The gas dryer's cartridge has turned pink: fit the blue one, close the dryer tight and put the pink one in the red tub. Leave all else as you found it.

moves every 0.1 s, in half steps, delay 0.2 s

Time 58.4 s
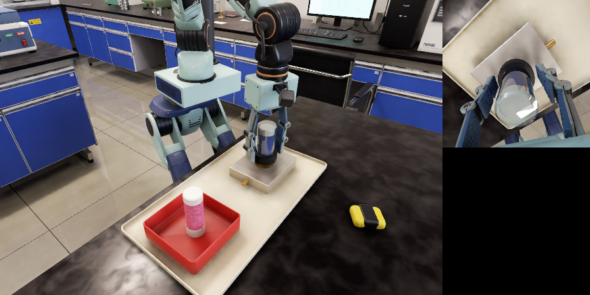C534 R526592389500600500411500454070e474483447

R499500497500500500460
R499500497500500500460
R500500500500500500460
R500500500500500500490
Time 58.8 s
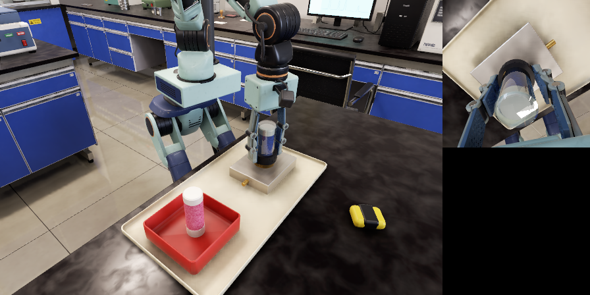C534 R526592389500600500411500454058e474484447

R500500500500500500490
R500500500500500500490
R500502500500508500500
R500502500500544500500
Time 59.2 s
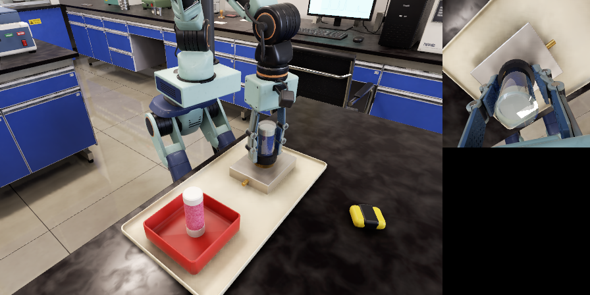C534 R526592389500600500411500454057e474484447

R500504500502584501500
R500504500502602501500
R500504500502604501500
R500504500502602501500
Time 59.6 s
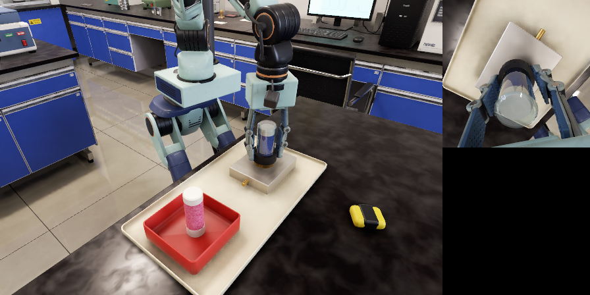C534 R526592388500600500401500486057e477482449

R500504500502604501500
R500504500501604503500
R500504500501604503500
R501504498503604502500
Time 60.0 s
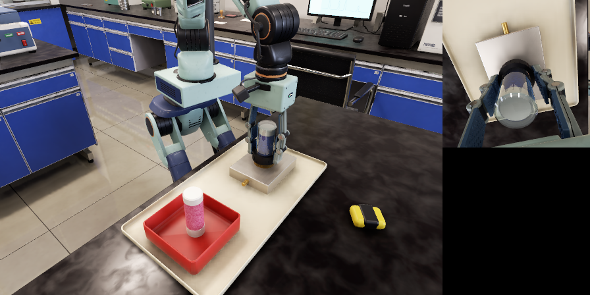C534 R526592389501600500428501569057e482480452

R503504499503604502500
R503504499503604502500
R501504498503604502500
R501504498503604502500
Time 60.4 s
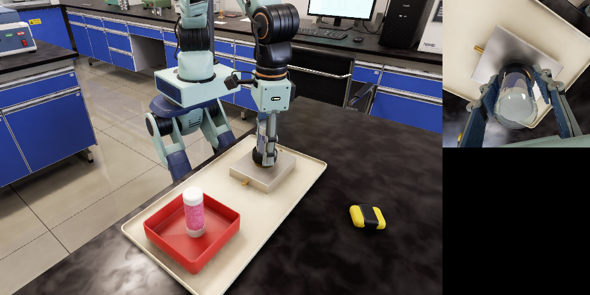C534 R526592389501600499489501599057e488478455

R501504498503604499500
R501504498503604499500
R501504498503604499500
R501504498503604499500
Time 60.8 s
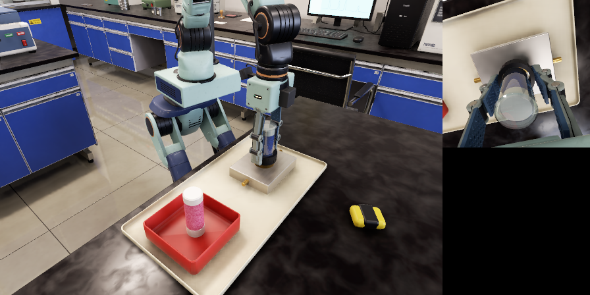C534 R526592389500600499570501571057e494478457

R501504498500604500500
R501504498500606500500
R499504497500604500500
R499504497500602500500e517502504
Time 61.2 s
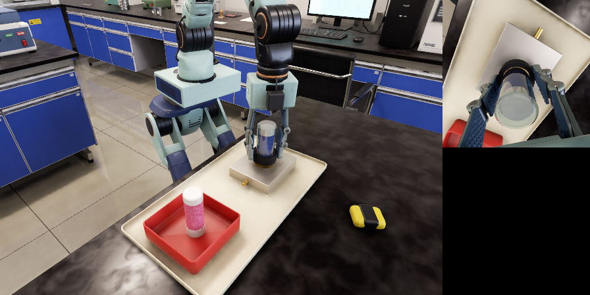C534 R526592389500600500600500509057e499478459

R499506497502604501500
R498506499502604501500
R498506499501604503500
R498506499501606503500
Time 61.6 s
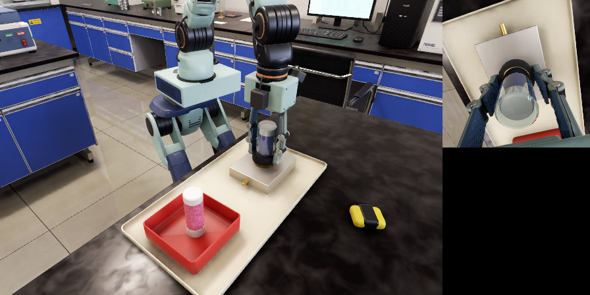C534 R526592389500600500576500435057e503478460

R498506499501606503500
R498506499501604503500
R498506499503604502500
R498506499503606502500
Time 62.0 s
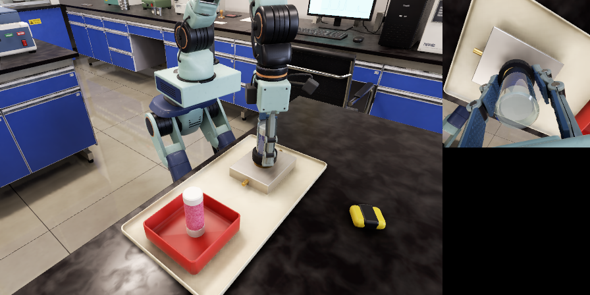C534 R526592389501600499497499400057e509479463

R498506499503604502500
R498506499502604501500
R498506499502596501500
R498506499502560501500
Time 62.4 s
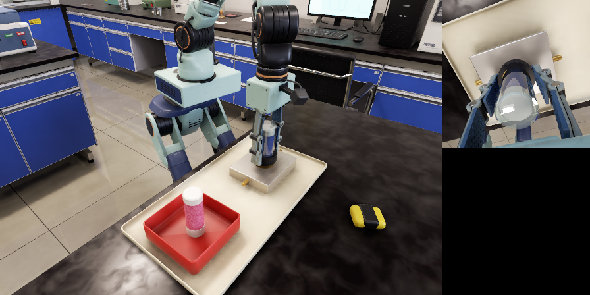C534 R526592389500600499426500433057e515481465

hold
hold
hold
R500500500500500500500
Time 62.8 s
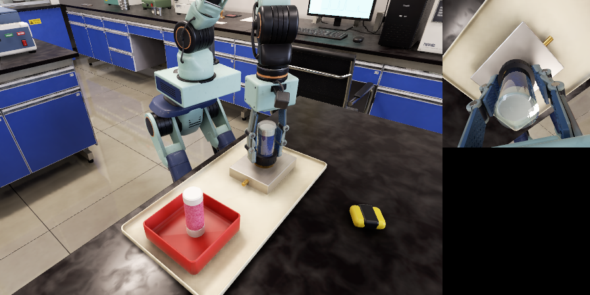C534 R526592388500600499407500464057e519482466

hold
hold
hold
R500500500500500500510
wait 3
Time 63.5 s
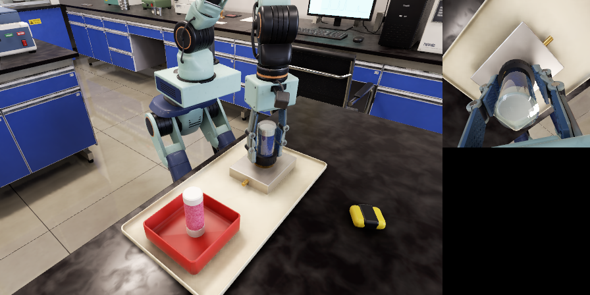C534 R526592388500600499407500464057e519482466

R500502500502482501500
R500504500503442499500
R498504499501410498500
R497502501498398499500
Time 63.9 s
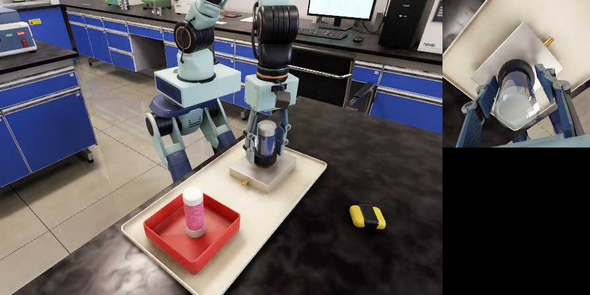C534 R526592389500600499407500463067e519482466

R499500502498398499500
R502498501500396500500
R500500500501396498500
R500500500501396498500
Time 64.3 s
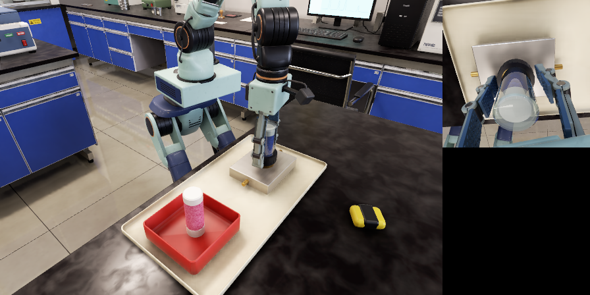C534 R526593389500600500460500409067e513480464

R500500500498396499500
R503500499498398499500
R500500500501398498500
R498500499501396498500
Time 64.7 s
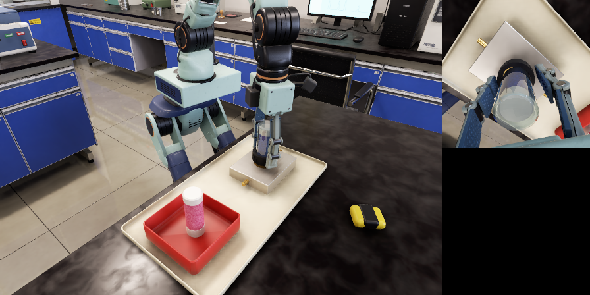C534 R526593388500600500529500404067e507479462

R500500500500396500500
R502500501500398500500
R500500500501396498500
R498500499499398497500
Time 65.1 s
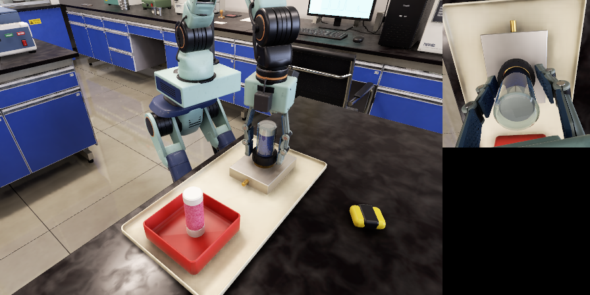C534 R526593388500600500593500462067e502478460

R500500500498396499500
R502498501500396500500
R500498500500396500500
R498500499501398498500
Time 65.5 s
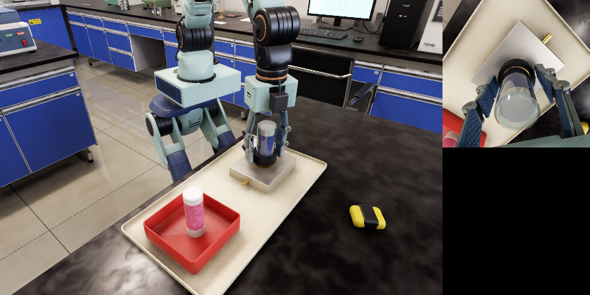C534 R526593388500600500592500540067e497478458

R500500500501398498500
R500500500498396499500
R500500500498396499500
R500500500500396500500
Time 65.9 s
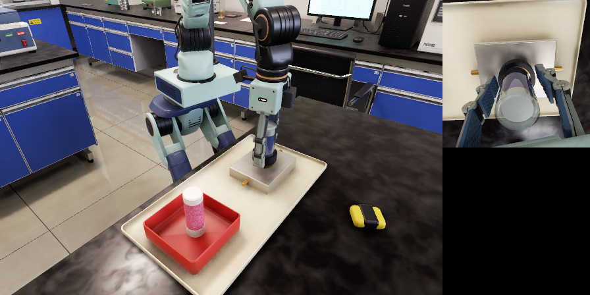C534 R526593388500600500536500593067e492479455

R500502500500396500500
R500500500501396498500
R500500500501396498500
R500500500498396499500
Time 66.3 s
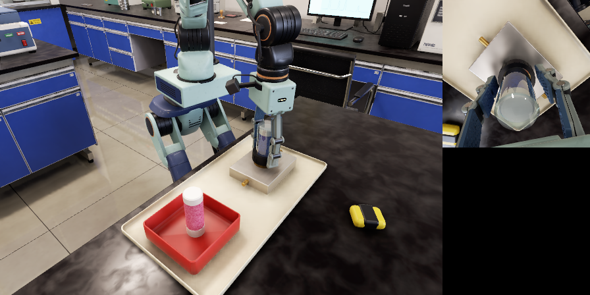C534 R526593388500600500457500590067e487479453

R500500500498396499500
R500500500501396498500e467512484
R500500500501396498500
R500500500498398499500
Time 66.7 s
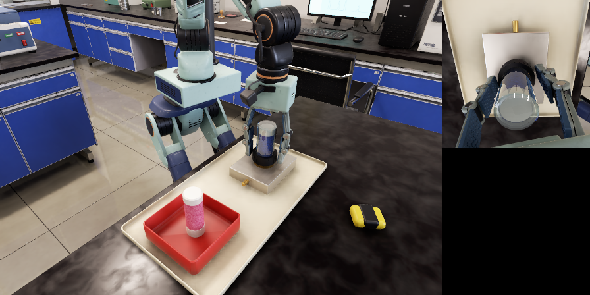C534 R526593388500600500409500542067e481481451

R500500500498414499500
R500500500500452500500
hold
hold
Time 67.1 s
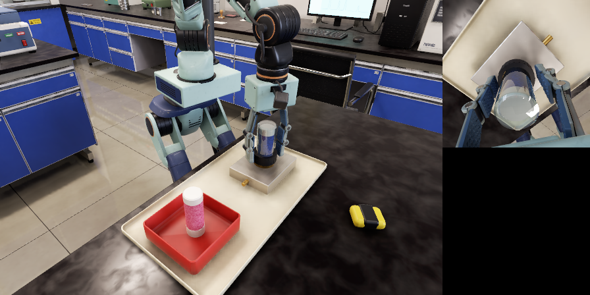C534 R526593389500600500408500460067e475483448

R500500500500502500460
R498500499500502500460
R500500500500500500460
R500500500500500500460
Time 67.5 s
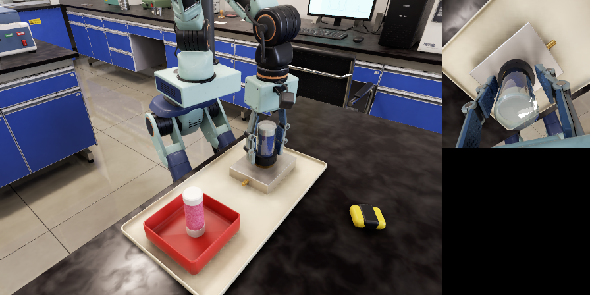C534 R526593389500600500411500454067e475484447

R500500500500500500490
R500500500500500500490
R500500500500516500490
R500500500500558500500
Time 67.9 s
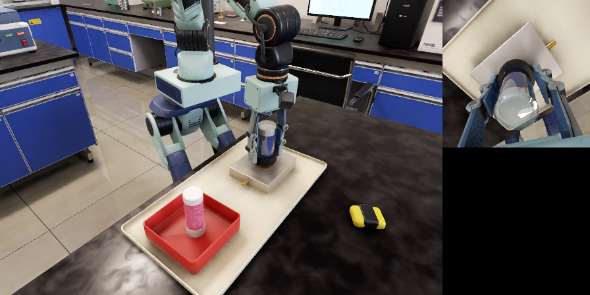C534 R526593388500600500411500454058e475484447

R500500500500592500500
R500502500502604501500
R500502500502602501500
R500502500502602501500
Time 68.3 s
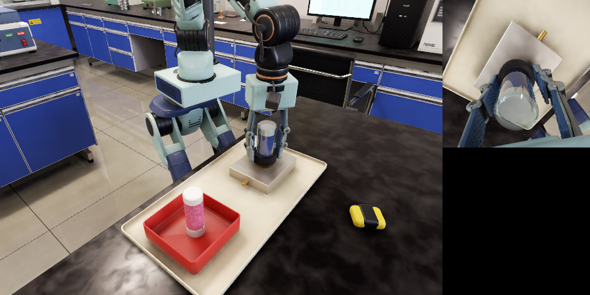C534 R526593388500600500402500483057e478482449

R500502500501602503500
R500502500501604503500
R500502500501606503500
R502502501502604504500
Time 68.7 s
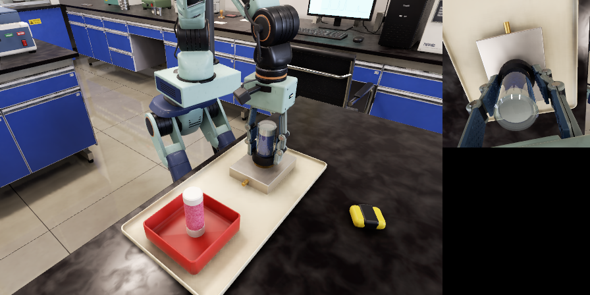C534 R526593388501600500424501565057e483480452

R503502499503602502500
R501502498503604502500
R501502498502604501500
R501502498503604499500
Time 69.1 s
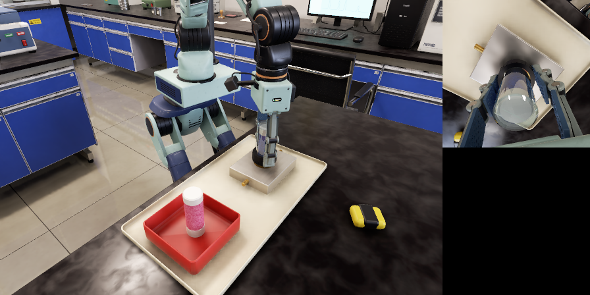C534 R526593389500600499494501600057e489478455

R501502498503604499500
R501502498503604499500
R501502498503602499500
R501502498501604498500
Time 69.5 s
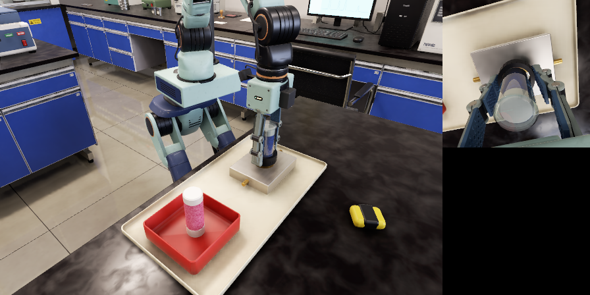C534 R526593389500600499561501580057e495478457

R501502498501604498500
R501502498500606500500
R499502497500606500500
R498502499500604500500
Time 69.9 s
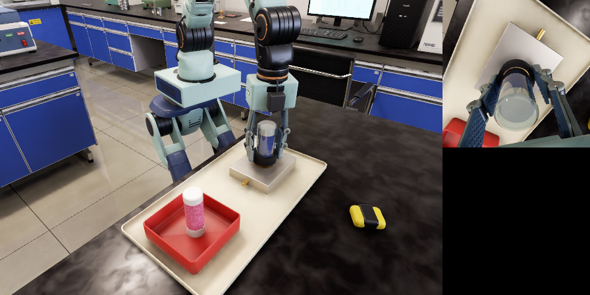C534 R526593389500600500600500503057e500478459

R498502499500602500500e517502504
R498502499499604502500
R498502499501606503500
R498504499502606501500
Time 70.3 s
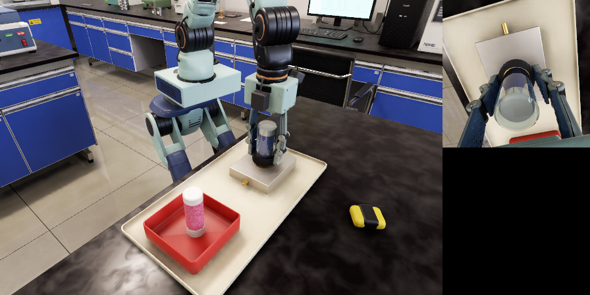C534 R526593389500600500572500431057e505479461

R498504499502604501500
R498504499501604503500
R498504499502602504500
R498504499503604502500
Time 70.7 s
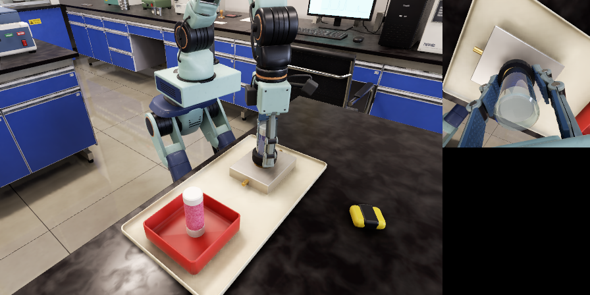C534 R526593389501600499499499400057e510479463

R498504499502602501500
R498504499502604501500
R500504500502588501500
R500504500502546501500
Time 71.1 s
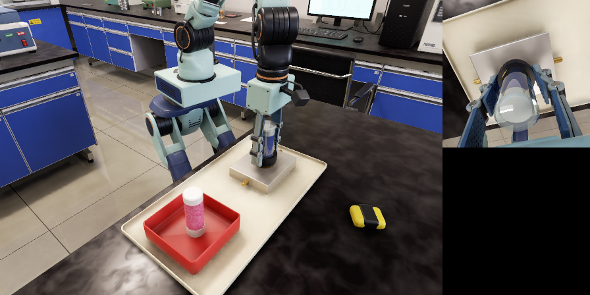C534 R526593388500600499436499423057e516481465

hold
hold
R499502502500500500510
hold
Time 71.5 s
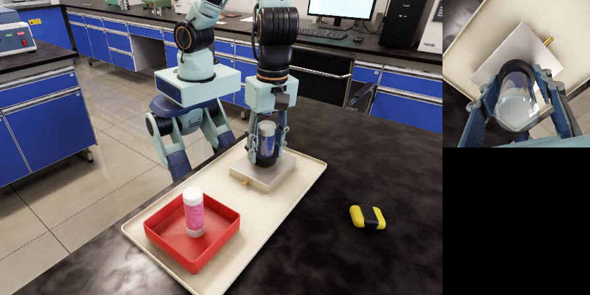C534 R526593388500600500406500465057e520483466

hold
R500502500
R500500500500496500500
R500500500500462500500
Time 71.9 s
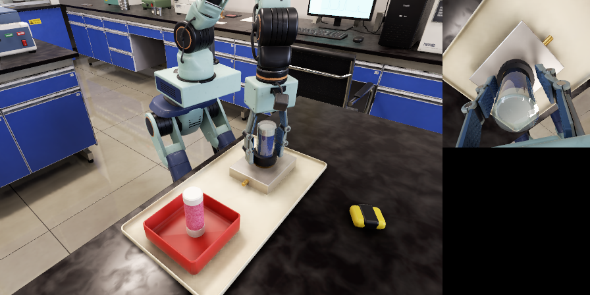C534 R526593389500600500406500465068e520483466

R500500500501422498500
R500500500501402498500
R500500500498396499500
R500500500498396499500
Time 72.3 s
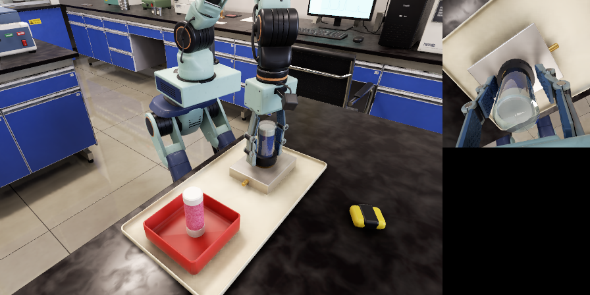C534 R526593389500600500421500439068e517482465

R500498500500396500500
R501500498500398500500
R500500500501396498500
R500500500501396498500
